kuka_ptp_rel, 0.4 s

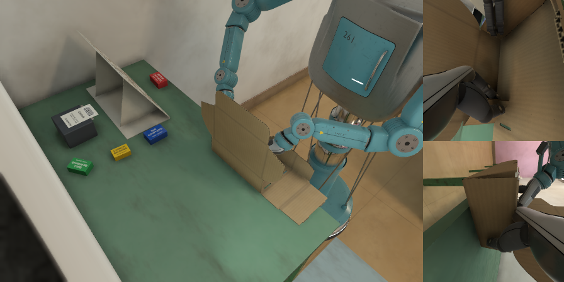R joints 60 40 -102 76 14 11 -6, 527 -150 33, 70 14 -70, -12 99 8, 8, tips 15 48 123, 21 71 124, 4 71 124. L joints 26 7 -46 84 -3 -58 6, 500 51 26, 23 27 -94, -79 61 -2, 0, tips 15 -29 124, 20 -41 122, 4 -42 124. Torso joints 410. Base. Camera 961 472 849, -37 -56 -74, -85 53 2

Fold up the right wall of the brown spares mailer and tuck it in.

R: PTP_REL {A1 -2.08, A2 -0.54, A3 2.24, A4 1.32, A5 -2.08, A6 -5.76, A7 -3.69}
R: GRIP(0.0)
R: SET_thumb({thumb_x -0.4, thumb_y 1.8, thumb_z -0.6})
R: SET_middle({middle_x -0.2, middle_y 2.4, middle_z 1.4})
L: PTP_REL {A1 0.16, A2 -0.09, A3 0.01, A4 -0.23, A5 0.09, A6 0.01, A7 -0.06}
